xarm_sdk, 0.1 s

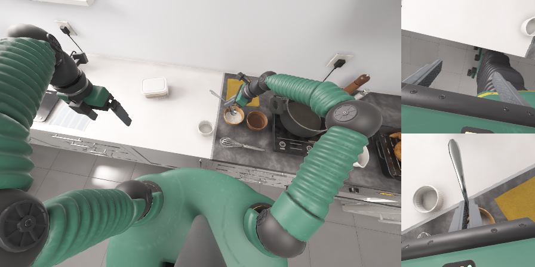R 589 -44 1037, 12 48 -87, 97 -25 -1, 7. L 289 350 1280, 0 0 -100, 0 -100 0, 110. Base. Camera 91 12 1741, 39 7 -92, 18 -98 0
right.set_servo_cartesian([589.0, -43.8, 1037.0, -179.6, -29.3, 75.4])
right.set_gripper_position(53)
left.set_servo_cartesian([288.7, 350.0, 1280.3, 179.9, 0.1, 0.0])
left.set_gripper_position(850)
base.move(0.0, 0.0, 0.0)

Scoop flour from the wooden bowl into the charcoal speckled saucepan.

right.set_servo_cartesian([588.3, -41.6, 1031.8, -179.5, -35.3, 75.3])
right.set_gripper_position(0)
left.set_servo_cartesian([288.8, 349.5, 1280.4, 180.0, 0.1, 0.0])
base.move(0.0, 0.2, 0.0)
